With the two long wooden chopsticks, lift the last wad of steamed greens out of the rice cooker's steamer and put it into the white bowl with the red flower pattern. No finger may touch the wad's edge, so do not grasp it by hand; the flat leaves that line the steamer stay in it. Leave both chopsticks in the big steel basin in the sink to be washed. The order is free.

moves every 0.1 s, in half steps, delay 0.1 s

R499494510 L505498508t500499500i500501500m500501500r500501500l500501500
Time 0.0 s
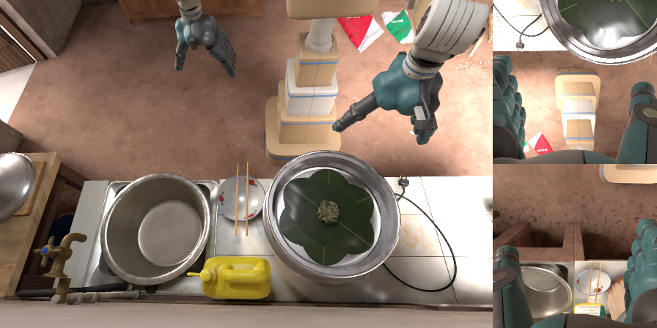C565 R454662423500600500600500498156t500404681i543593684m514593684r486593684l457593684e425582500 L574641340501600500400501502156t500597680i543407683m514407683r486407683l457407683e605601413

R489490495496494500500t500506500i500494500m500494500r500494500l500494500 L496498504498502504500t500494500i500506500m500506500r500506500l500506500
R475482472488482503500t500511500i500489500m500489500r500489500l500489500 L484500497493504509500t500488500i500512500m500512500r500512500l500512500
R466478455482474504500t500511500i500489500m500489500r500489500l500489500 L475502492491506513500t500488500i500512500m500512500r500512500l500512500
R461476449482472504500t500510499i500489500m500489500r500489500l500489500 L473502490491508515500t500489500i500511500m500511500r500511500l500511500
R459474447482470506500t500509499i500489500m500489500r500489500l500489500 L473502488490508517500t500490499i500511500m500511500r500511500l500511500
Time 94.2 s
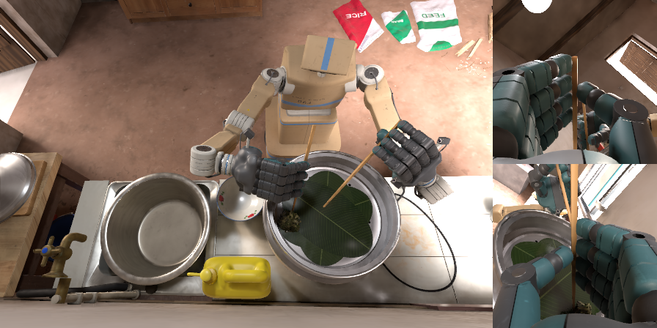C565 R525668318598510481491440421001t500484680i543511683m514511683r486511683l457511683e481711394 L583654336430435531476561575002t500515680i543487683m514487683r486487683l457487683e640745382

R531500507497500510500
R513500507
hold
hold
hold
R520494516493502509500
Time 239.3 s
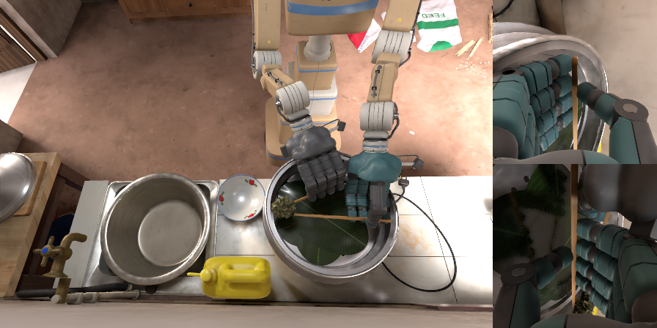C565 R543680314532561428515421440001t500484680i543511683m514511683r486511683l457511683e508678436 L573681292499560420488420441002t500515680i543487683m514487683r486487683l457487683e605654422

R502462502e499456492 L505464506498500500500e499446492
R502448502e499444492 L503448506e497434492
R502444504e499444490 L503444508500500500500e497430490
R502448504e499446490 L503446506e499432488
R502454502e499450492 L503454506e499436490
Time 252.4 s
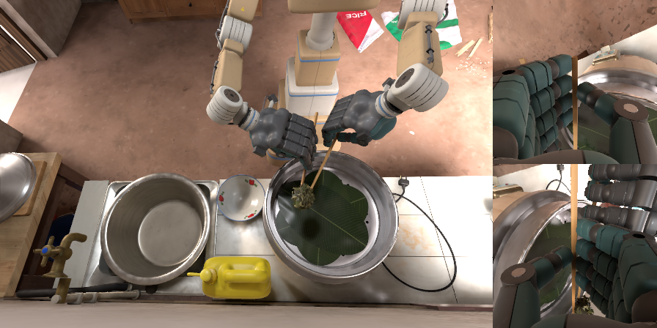C565 R530667336580554476553416486001t500484680i543511683m514511683r486511683l457511683e482644435 L558669352467592521580539455002t500515680i543487683m514487683r486487683l457487683e608619417

R498494504500496500500 L499496512505496508500
L499496512505496508500
R500496504500498500500 L499496512503498510500
R499498506500498500500 L499498512503498510500
R499496506498496500500 L499498512505496508500
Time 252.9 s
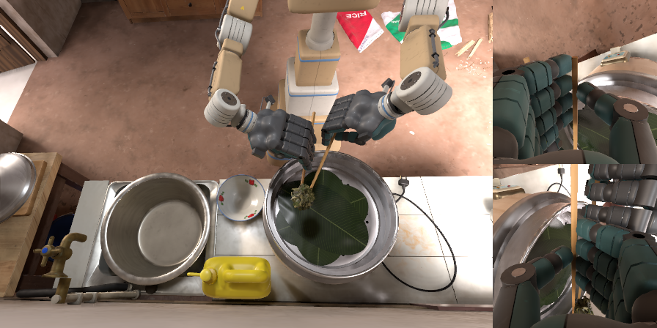C565 R529667336581554479553416487001t500484680i543511683m514511683r486511683l457511683e482643434 L556669353459588523578547459002t500515680i543487683m514487683r486487683l457487683e610621417

L497498514505496508500
R498496504500498500500 L499498514503496510500
R498496504500498500500 L499496512503496510500
R500494504500496500500 L499496510503498508500
R500494504 L499496512505498508500
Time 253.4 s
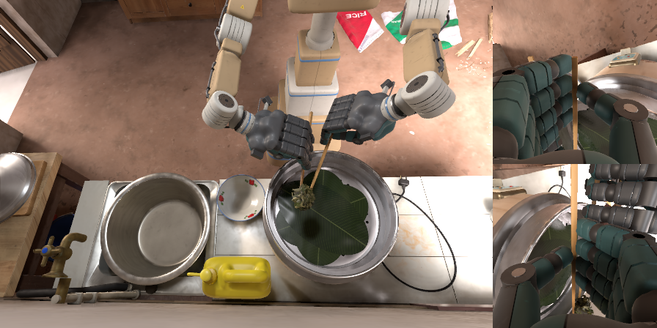C565 R528667336582554481553416489001t500484680i543511683m514511683r486511683l457511683e482641432 L555669354452584525576554464002t500515680i543487683m514487683r486487683l457487683e612623418

R501496506500498500500 L499498512505498510500
R501496506500498498500 L499498510503496510500
R500496504498498498500 L499496510503496510500
R498496504498498500500 L499496510503498510500
R499496506500498500500 L499496512503498508500
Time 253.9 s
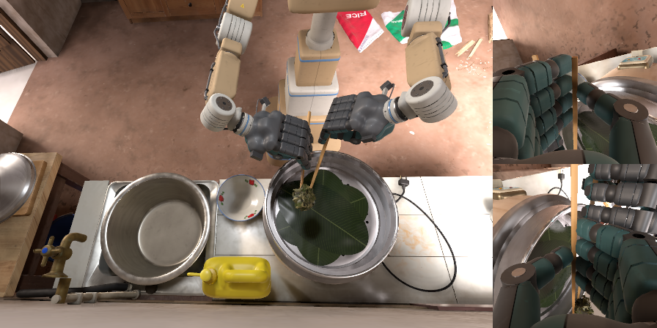C565 R528667336583553483552415490001t500484680i543511683m514511683r486511683l457511683e482640432 L553670355444579527572562468002t500515680i543487683m514487683r486487683l457487683e614625418

R501496506500498500500 L499496512503498508500
R503496506500498500500 L501496510503498508500
L501498508503498506500
R502494504 L501496510501498506500
hold
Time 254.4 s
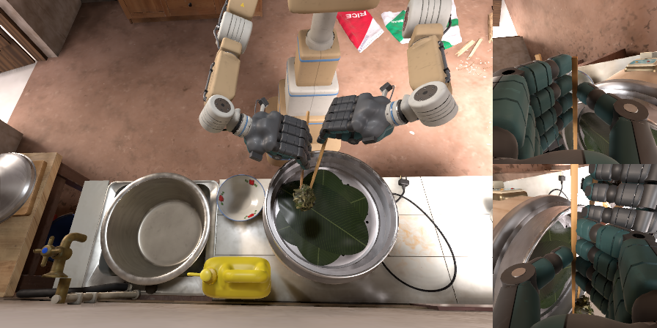C565 R527667336583553484552415491001t500484680i543511683m514511683r486511683l457511683e482638431 L553670356439575527569567471002t500515680i543487683m514487683r486487683l457487683e616627419

hold
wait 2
R503496506
L501496506
hold
hold
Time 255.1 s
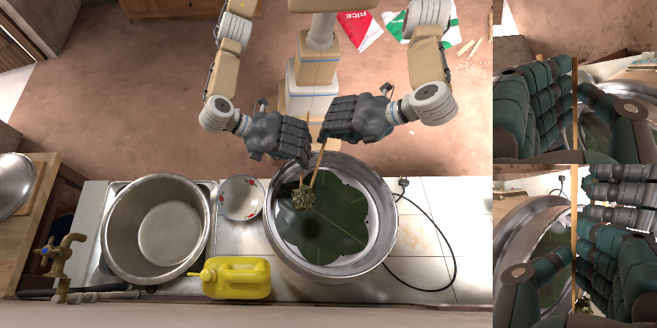C565 R527667336583553484552415491001t500484680i543511683m514511683r486511683l457511683e482639431 L552670355439574527569567471002t500515680i543487683m514487683r486487683l457487683e616627419

hold
R503496506498498500500 L503498508
R503496506496498500500 L503500508498500502500
R500498504496498500500 L503500508496500504500
R501498506496498500500 L503502510497500506500
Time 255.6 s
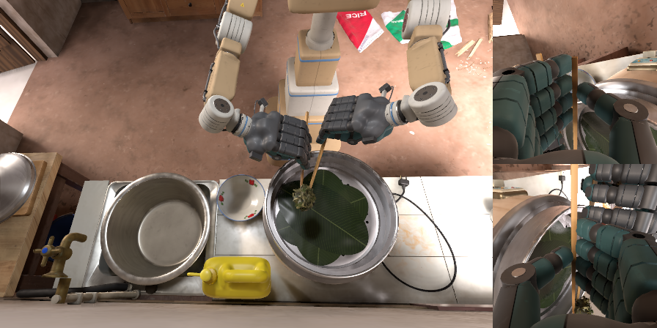C565 R527668336584552484552415493001t500484680i543511683m514511683r486511683l457511683e482638431 L552671355438574526568567471002t500515680i543487683m514487683r486487683l457487683e616629419

R501496506494498499500 L501502508497500508500
R501498506494500501500 L501502508497498508500
R500498504494500501500 L501502506499498508500
R502498504496498500500 L503502506499500508500
R502496504496498500500 L503500506499500508500
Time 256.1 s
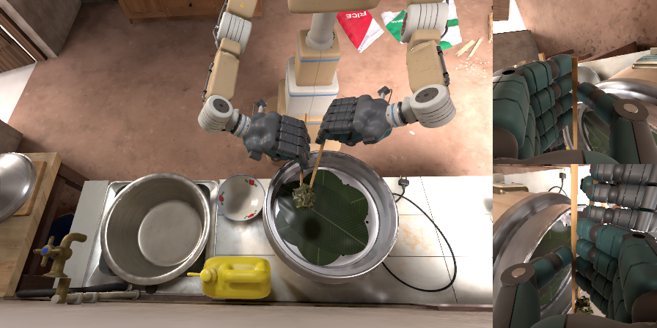C565 R527668336584551483552415498001t500484680i543511683m514511683r486511683l457511683e482639432 L552672356432570524563572470002t500515680i543487683m514487683r486487683l457487683e618633421

R502496504 L503500508501500508500
R501496506498500500500 L503498508501500510500
R501496506498498500500 L503498506501500510500
L503498506501500508500
R502494504498500498500 L503496508501500508500
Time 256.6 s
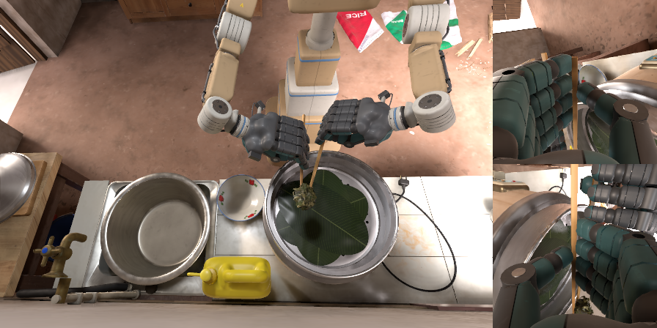C565 R526669336584551483552415500001t500484680i543511683m514511683r486511683l457511683e482639431 L551673356427564525557577471002t500515680i543487683m514487683r486487683l457487683e620634421

L503496508501500508500
R501494506 L501498508501500508500
R501494506498498500500 L501498508503500508500
L503496510503502508500
R503496506 L503494510503502510500
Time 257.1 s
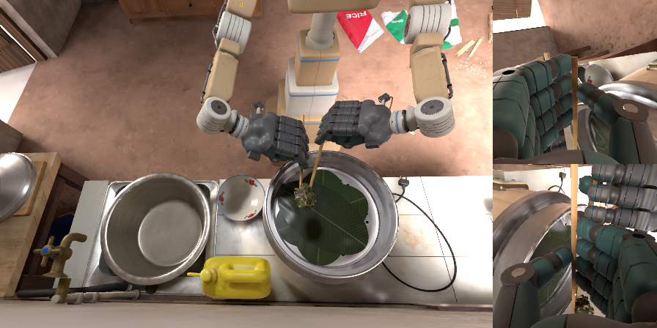C565 R526668336585550483551414502001t500484680i543511683m514511683r486511683l457511683e481639431 L551673356423558527551581472002t500515680i543487683m514487683r486487683l457487683e621633421

L501496510503500510500
R501494506 L501496510501500508500
R501494508 L501496512501500506500
R501494508500498498500 L501494512503500506500
R501496508 L501496512503500506500
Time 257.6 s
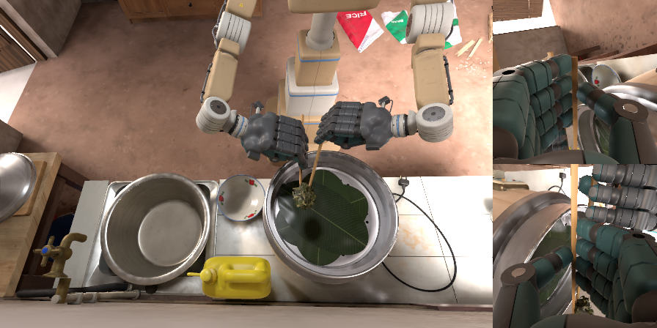C565 R525668337585550483551414502001t500484680i543511683m514511683r486511683l457511683e481639431 L551674356419551528545586474002t500515680i543487683m514487683r486487683l457487683e621632420

R501496506 L501494512501500506500
R501496506 L503494512500502504500
L503494512
hold
hold
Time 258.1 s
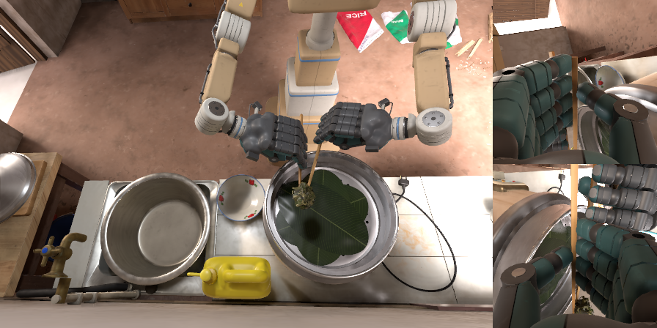C565 R525668337585549484550414502001t500484680i543511683m514511683r486511683l457511683e481638431 L550674356418548529542587475002t500515680i543487683m514487683r486487683l457487683e621630419

hold
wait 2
L503492514
L503492516
Lt500483492m500512494r500512494l500512494
hold
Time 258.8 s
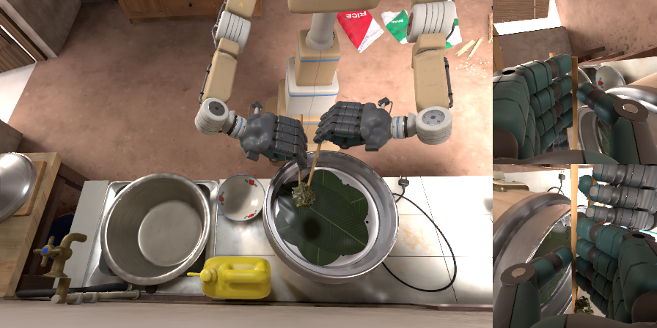C565 R525668337585549484550414502001t500484680i543511683m514511683r486511683l457511683e481638431 L550673357418549529542587474002t500515680i543487683m514487683r486487683l457487683e621632420

hold
R503496506
R503496508 L503494512500500502500
hold
R501494508
R501494508 L505492512500500502500
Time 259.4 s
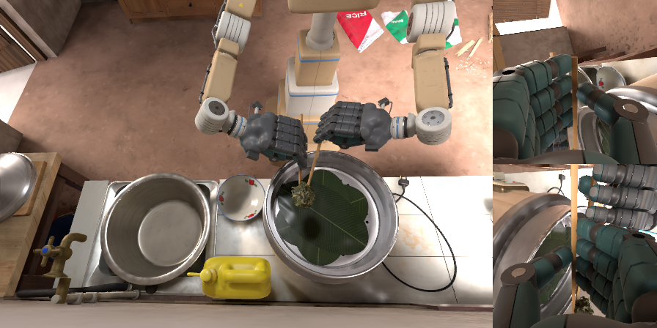C565 R525668337585549484550414502001t500484680i543511683m514511683r486511683l457511683e480639432 L550674357417548530542587475002t500515680i543487683m514487683r486487683l457487683e621631420

R501496508 L505494514
R501496508 L503494514500498504500
R501496508 L503494516
R501496510 L503494516500500502500
L503492514500500504500
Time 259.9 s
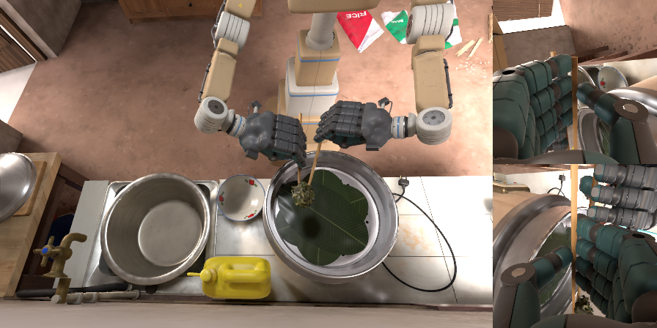C565 R524669338585549484550414502001t500484680i543511683m514511683r486511683l457511683e480640433 L550673358416546529540588476002t500515680i543487683m514487683r486487683l457487683e622634421

R501494508
L503496512500500502500
L503494512
R503496506 L503494512500500502500
hold
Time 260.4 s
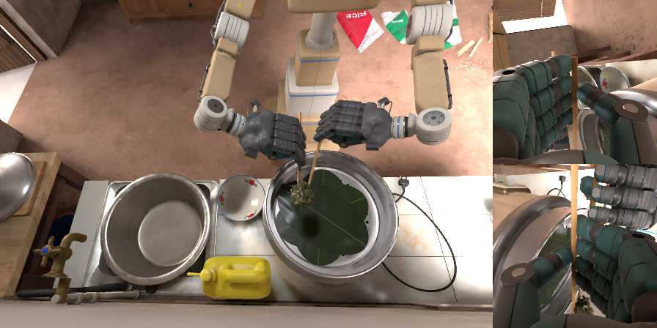C565 R524669339585549484550414502001t500484680i543511683m514511683r486511683l457511683e479640433 L550673358415544530538589476002t500515680i543487683m514487683r486487683l457487683e622634421

hold
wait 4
L505494510
hold
L503494510
hold
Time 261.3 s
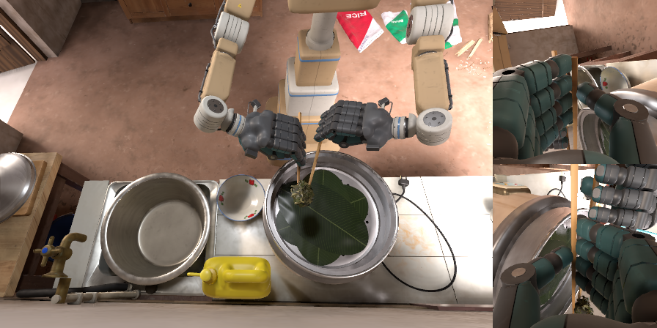C565 R524669339585549484550414502001t500484680i543511683m514511683r486511683l457511683e479640433 L550673358415544530538590476002t500515680i543487683m514487683r486487683l457487683e622634421

hold
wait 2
L503494512
L503496514498500502500
R501494506
R501494506498500500500 L501496512498500502500
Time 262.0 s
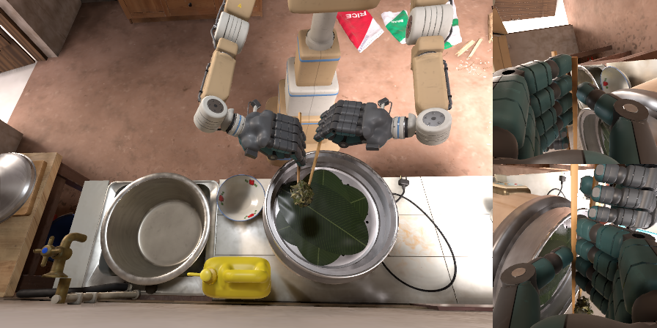C565 R524669339585549484550414502001t500484680i543511683m514511683r486511683l457511683e479640433 L550674358415543529537590476002t500515680i543487683m514487683r486487683l457487683e623635421

L501494512
R503496506498502500500 L501496514498500502500
R503496506
R503496506498500500500 L503496512498502504500
L503496512
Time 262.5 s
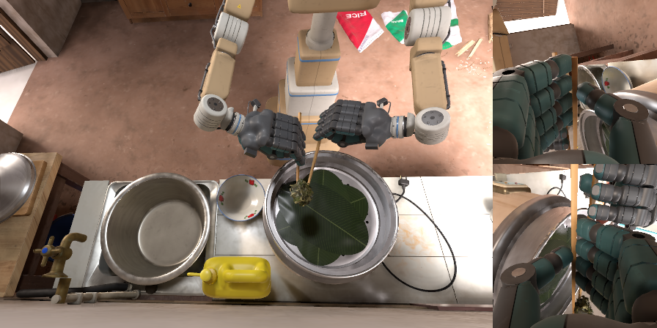C565 R524668339585549483550414503001t500484680i543511683m514511683r486511683l457511683e479641434 L550674359414542529535590475002t500515680i543487683m514487683r486487683l457487683e623636422

R500496504498500500500 L503496512
hold
R503494506498500500500 L501496512498500502500
R503494506
hold
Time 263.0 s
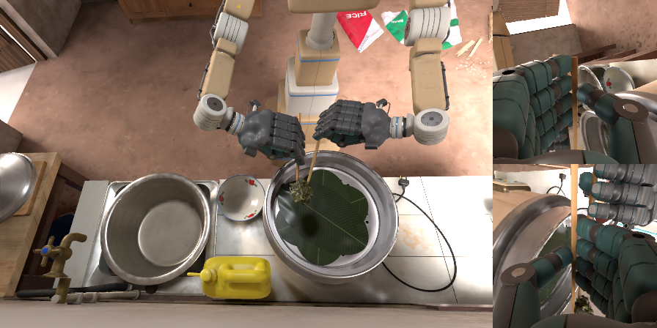C565 R524668339585549482550414505001t500484680i543511683m514511683r486511683l457511683e478642435 L550675360414541529534590474002t500515680i543487683m514487683r486487683l457487683e623638423

hold
hold
L501494510
R501496506 L501494512500500502500
R497496508 L499496514
R495496511 L497496514500500502500
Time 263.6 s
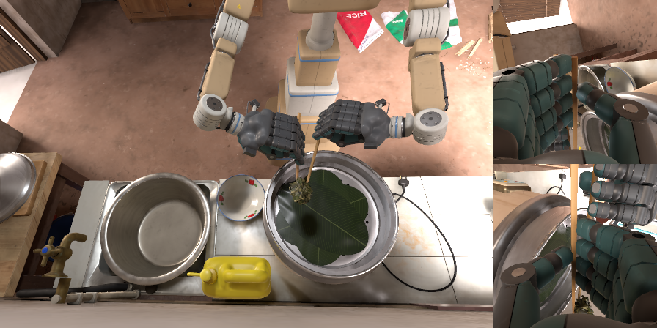C565 R523669339585549482550414505001t500484680i543511683m514511683r486511683l457511683e478642435 L549675360413540529533591474002t500515680i543487683m514487683r486487683l457487683e623639423

R495496511 L495496514
R495496511 L495496514500500502500
R497496510 L495496514
R497496512 L497496516500502504500
R495496512 L495496516
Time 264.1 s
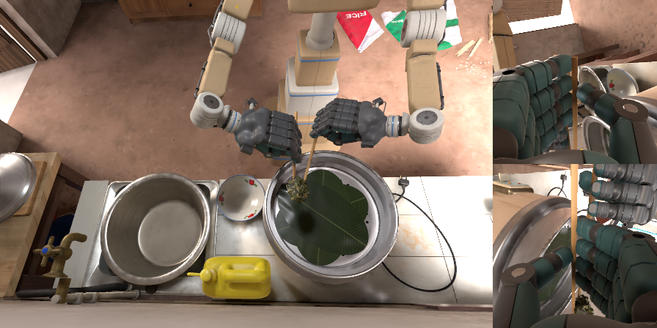C565 R521669341585549482550414505001t500484680i543511683m514511683r486511683l457511683e476643437 L547675362413538530531591475002t500515680i543487683m514487683r486487683l457487683e622641425

R493498511500500498500 L495494514
R495496511 L495494514502500502500
R495496511 L495496512
R495496511 L495496514500502502500
R493498513 L495496514500502502500
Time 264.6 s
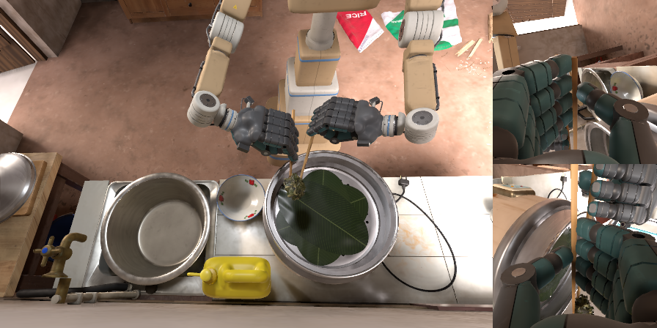C565 R519669343586548482550413505001t500484680i543511683m514511683r486511683l457511683e474644438 L545675364412537531530592475002t500515680i543487683m514487683r486487683l457487683e621642425

R493498513 L495496514500500504500
R495496511 L495496514
R497496510 L495496514500500502500
R495496511 L495496512502502502500
R495496511500500498500 L495494512
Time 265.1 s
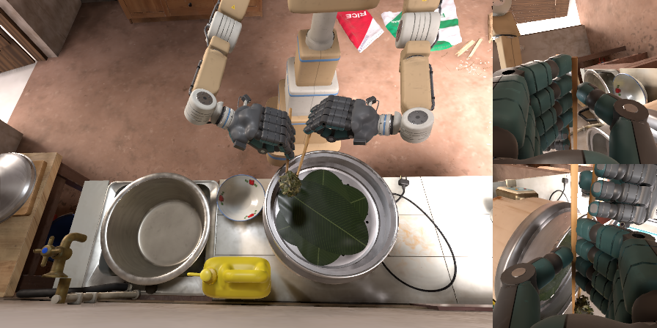C565 R516669345586548482550413505001t500484680i543511683m514511683r486511683l457511683e472645440 L543676366412534532528593477002t500515680i543487683m514487683r486487683l457487683e620643426

R495496511 L495494514500500502500
R495498511 L495496514500500504500
R495496511 L495496514
R493496511 L495496512
R493496511 L495496512500502502500
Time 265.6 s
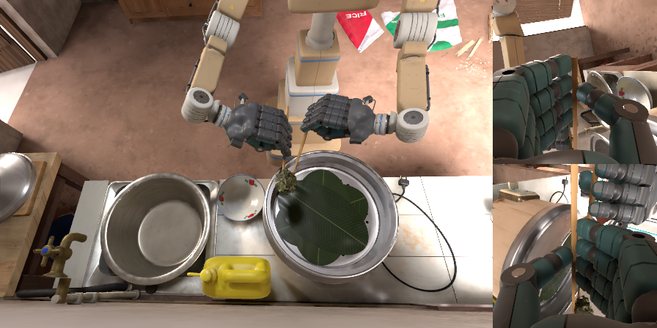C565 R514670347586547482549413504001t500484680i543511683m514511683r486511683l457511683e471646442 L541676368411533532526594477002t500515680i543487683m514487683r486487683l457487683e619645428

R495496511 L495496514
R497496510502500500500 L495496514500500502500
R497498510 L497496512502500502500
R497498508 L499494510
R497496508 L499494510500500502500
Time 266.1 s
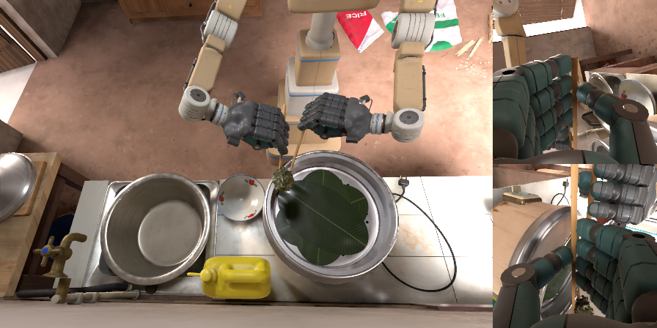C565 R512670349586547482549413504001t500484680i543511683m514511683r486511683l457511683e469646443 L539676369411531533524594478002t500515680i543487683m514487683r486487683l457487683e619645428

L499496510
R501496506 L501496510
hold
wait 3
L503494506
L502494504
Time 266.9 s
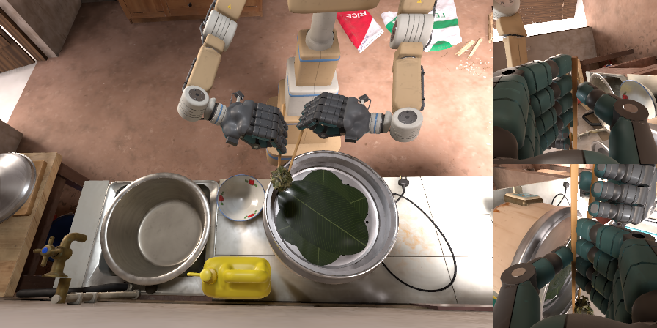C565 R512670349586547483549413504001t500484680i543511683m514511683r486511683l457511683e469646444 L539676370411530533524595478002t500515680i543487683m514487683r486487683l457487683e618646429

hold
hold
hold
R502496504498502498500 L503496508
R501496506 L501496510500502502500
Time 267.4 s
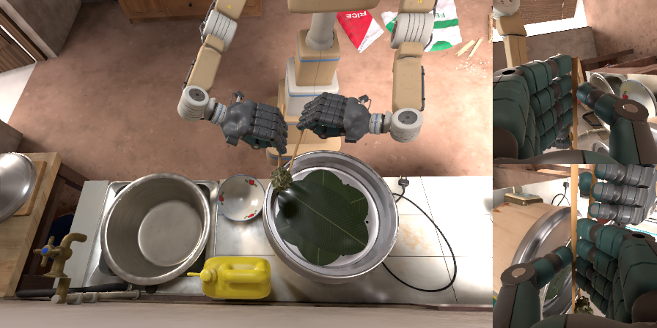C565 R512670349586547482548412504001t500484680i543511683m514511683r486511683l457511683e469646444 L539676369411530533524595478002t500515680i543487683m514487683r486487683l457487683e618646429

R497496508 L499496510
R497496508 L497494510
R497496508 L497496512
R497496508500500498500 L497496512500502502500
R495498511 L497496512
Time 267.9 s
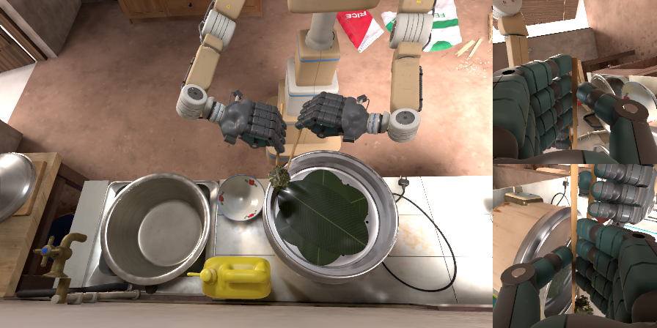C565 R510670350587546481547412504001t500484680i543511683m514511683r486511683l457511683e467647446 L537676371411529534522595478002t500515680i543487683m514487683r486487683l457487683e617646429

R495498511 L497496512500500502500
R495496511 L495498514500500504500
R495496511 L495496512
R495498511 L495496512
R495498509 L495496514500502502500
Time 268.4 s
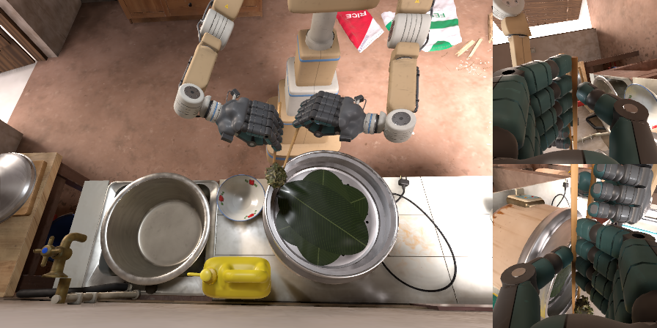C565 R508671352587546481547412504001t500484680i543511683m514511683r486511683l457511683e466647448 L535677372410527535521596479002t500515680i543487683m514487683r486487683l457487683e616647430

R495498509 L495498514
R495498511 L495496512500500504500
R495498511 L495496512
R495496511500502498500 L495498512500500502500
R495496511 L497498512500502502500
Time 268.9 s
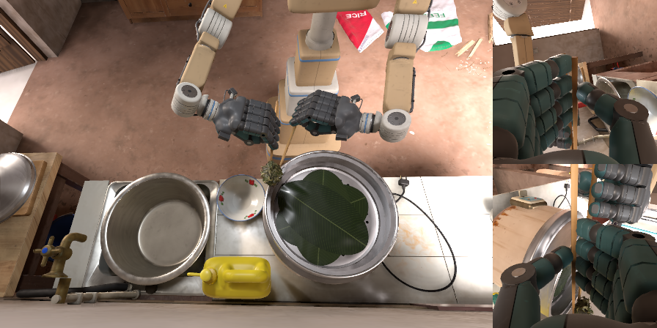C565 R506671354587545481547412503001t500484680i543511683m514511683r486511683l457511683e464648450 L533677374410525535518596479002t500515680i543487683m514487683r486487683l457487683e615648431

R495498511 L497496514
R495498511 L495496512500500502500
R495498511 L495498512500500502500
R495498511498500500500 L495498512500500502500
R495498511 L495498514500500502500
